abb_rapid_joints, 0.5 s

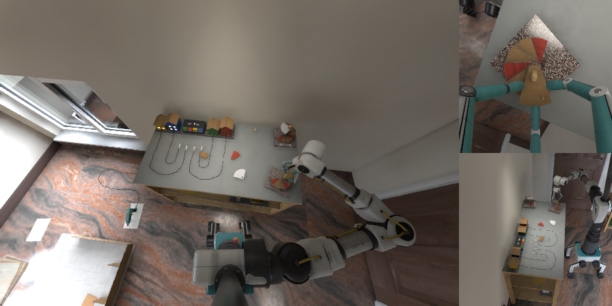R joints 95 81 -79 133 96 -97 64, 441 -365 104, 0 0 -100, 98 -21 0, 40, tips 0 -27 199, 23 13 199, -22 13 198. Torso joints 259. Base. Camera 143 -11 964, 46 0 -89, -2 -100 -1
MoveAbsJ [95.3,81.5,-78.9,133.2,96.1,-97.2,64.4], vmax, fine, tool0;
g_MoveTo 39.6;
Set_thumb [0.0,-27.3,198.5];
Set_index [22.9,12.6,198.6];
Set_middle [-21.8,12.7,198.2];
Set_torso [259.4];
Set_base [0.0,0.0,0.0];

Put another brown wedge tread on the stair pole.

MoveAbsJ [97.3,81.6,-83.4,133.3,94.8,-95.2,63.7], vmax, fine, tool0;
g_MoveTo 24.7;
Set_thumb [0.0,-18.3,196.5];
Set_index [10.5,4.4,194.7];
Set_middle [-11.1,6.2,195.2];
Set_torso [260.3];
Set_base [0.0,0.1,0.0];
